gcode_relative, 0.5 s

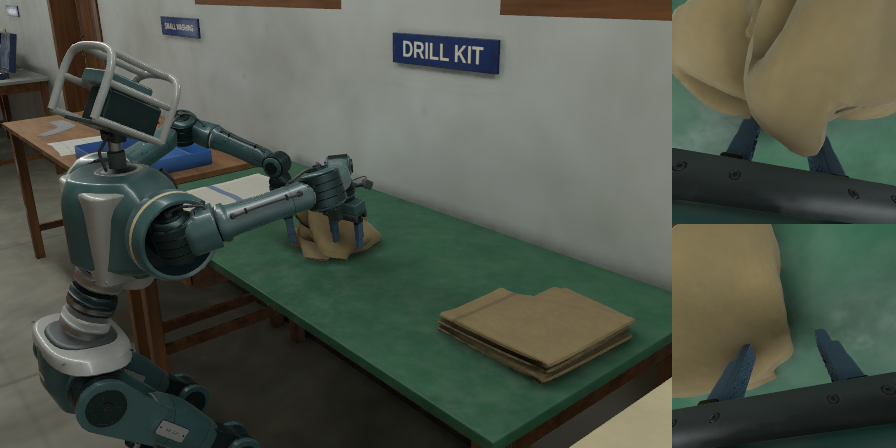R 564 -111 851, 13 3 -99, 24 -97 0, 68. L 508 71 828, 12 -7 -99, -49 -87 0, 45. Base. Camera -439 -1436 1519, 55 76 -35, 80 -60 -4

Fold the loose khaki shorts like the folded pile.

T1 G91 G1 X0.4 Y-2.5 Z-16.0
T2 G91 G1 X0.0 Y0.0 Z-4.3
